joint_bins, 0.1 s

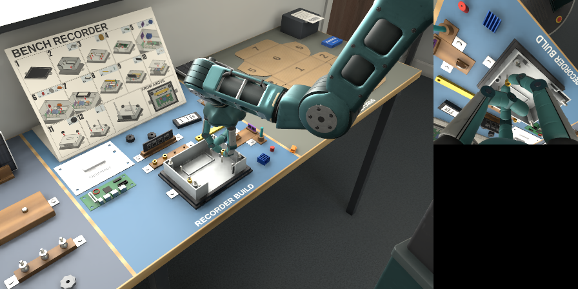R joints -31 11 80 -40 -95 -88, 414 120 855, -3 -1 -100, -44 90 0, 21, tips 0 28 107, 13 7 153, -12 7 152. Torso joints 812. Base. Camera -226 462 1486, 68 -34 -65, -44 -90 1

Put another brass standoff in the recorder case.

128 129 126 128 129 129 32 128 128 128 128 128 128 128 128 128 128 128 128 128
